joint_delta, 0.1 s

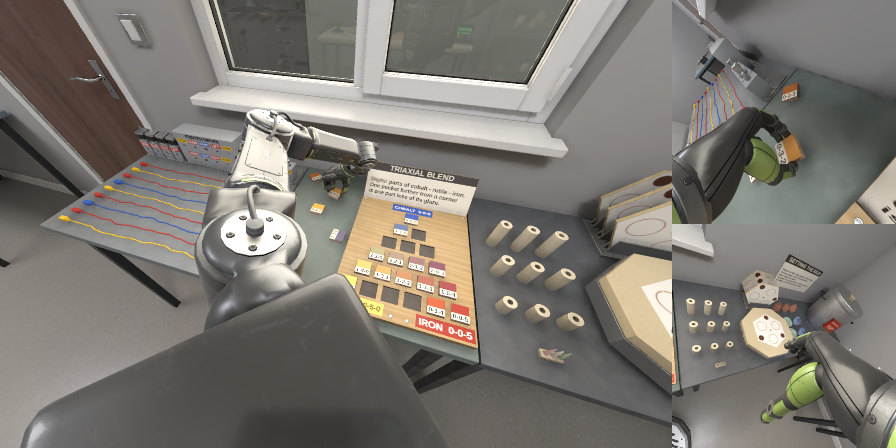R joints 129 40 -84 101 -87 97 -119, 448 -145 478, 0 0 -100, 100 0 0, 96, tips 15 -12 123, 21 106 124, 4 106 125, -13 107 122, -28 104 102. L joints 75 75 -103 74 -120 84 -54, 359 651 34, -2 1 -100, 47 -88 -2, 37, tips 15 -21 124, 24 -72 125, 7 -73 125, -10 -40 61, -21 -40 55. Torso joints 391. Base. Head 63 49. Camera 58 72 597, 30 58 -75, 89 -46 0

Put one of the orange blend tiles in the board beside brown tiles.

R500501500500500500500500t500500500 L523521515584498569546485t502482496i499510498m500508498r500500498l500500499 B500500500 E499500
